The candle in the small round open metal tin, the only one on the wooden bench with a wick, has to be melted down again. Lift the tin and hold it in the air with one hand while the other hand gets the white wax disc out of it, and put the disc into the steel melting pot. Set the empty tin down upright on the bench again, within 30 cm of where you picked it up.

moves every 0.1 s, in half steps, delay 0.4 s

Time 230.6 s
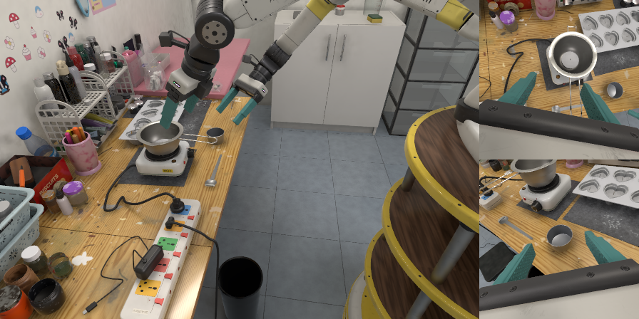C538 R487626479438563454440499580090e585521479 L458596417456587524549501587080e569504385

hold
R501496497
hold
hold
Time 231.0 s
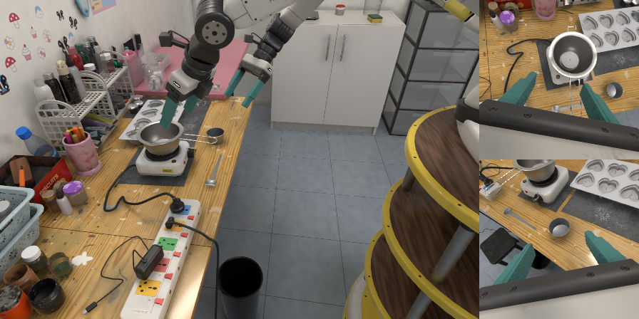C538 R493618483445573459440499580090e586510474 L458596417456587524550501587080e569504385

hold
hold
hold
hold
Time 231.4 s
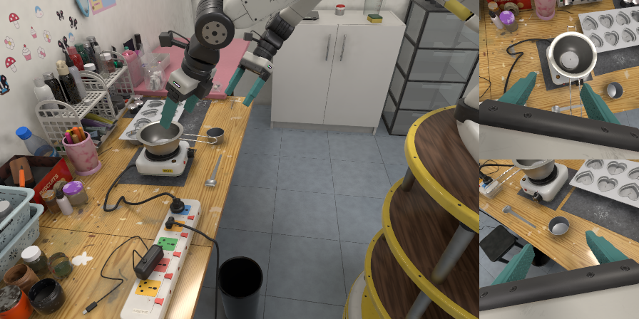C538 R493617483446574460440499580093e586509472 L458596417456587524550501587080e569504385

hold
hold
hold
hold
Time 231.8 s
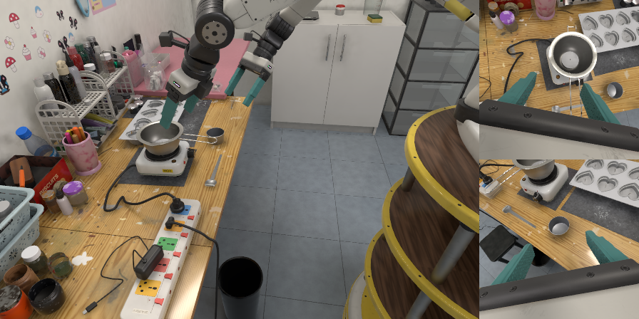C538 R493617483446574460440499580093e586509472 L458596417456587524549501587080e570504385

hold
hold
hold
hold
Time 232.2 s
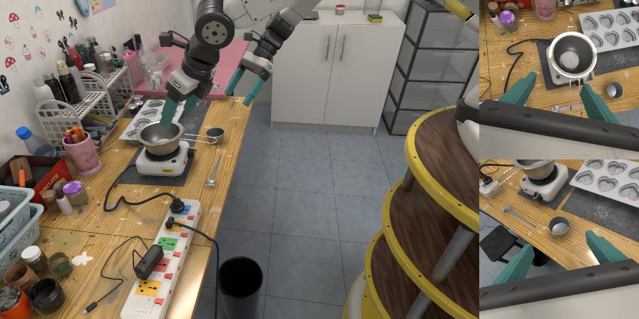C538 R493617483446574460440499580093e586509472 L458596417456586524549501587080e570504385

done
